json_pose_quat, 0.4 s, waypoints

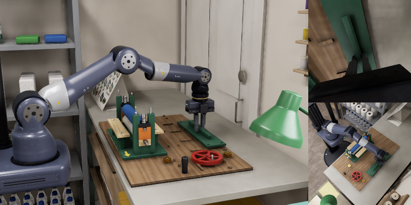R 716 93 923, 0 0 -100, 100 0 0, 16. Base. Camera 111 -1284 1415, 28 93 -25, 96 -29 -1
{"arm": {"position": [0.716, 0.093, 0.923], "rotation": [0.000, -0.708, -0.706, 0.001], "gripper": 0.016}, "base": [0.000, 0.000, 0.000]}

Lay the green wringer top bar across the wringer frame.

{"arm": {"position": [0.715, 0.094, 0.954], "rotation": [0.000, -0.708, -0.706, 0.000], "gripper": 0.009}}
